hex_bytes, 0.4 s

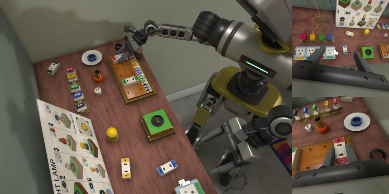R -130 923 851, -73 61 -30, -38 0 93, 31. L 182 672 251, -65 75 -10, -16 0 99, 83. Base. Camera 966, 0 83 55, 100 0 0

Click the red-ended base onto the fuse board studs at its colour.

84D80A7C9803838807CF28008008008008008003DF800800800
